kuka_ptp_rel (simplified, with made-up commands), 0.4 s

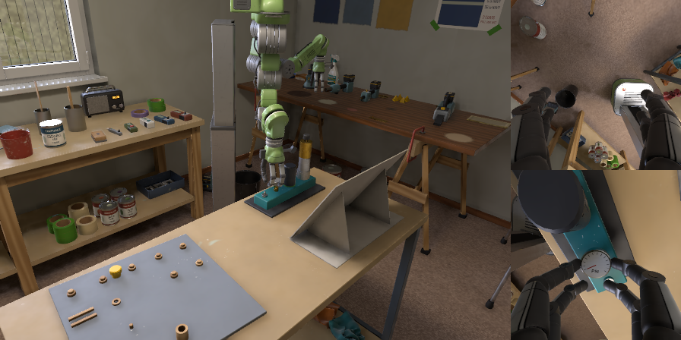R joints 90 -16 20 112 115 154 96, 82 -490 95, 0 0 -100, 32 -95 0, 39, tips 18 -27 146, 18 28 147, -18 19 145, -18 -20 145. L joints 38 -11 76 53 106 164 158, 415 456 233, 0 0 -100, 0 -100 0, 126, tips 18 74 147, 18 -74 147, -18 -74 147, -18 74 147. Torso joints 810. Base. Camera -43 -1734 751, 4 90 -44, 100 -4 2

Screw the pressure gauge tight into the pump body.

R: PTP_REL {A1 -0.27, A2 1.47, A3 -5.96, A4 5.24, A5 -2.02, A6 2.16, A7 30.61}
R: GRIP(23.6)
R: SET_thumb({thumb_x -0.1, thumb_y 2.4, thumb_z -0.5})
R: SET_index({index_x 0.0, index_y -3.6, index_z -1.0})
R: SET_middle({middle_x 0.0, middle_y -3.5, middle_z -1.4})
R: SET_ring({ring_x 0.0, ring_y 3.8, ring_z -0.8})
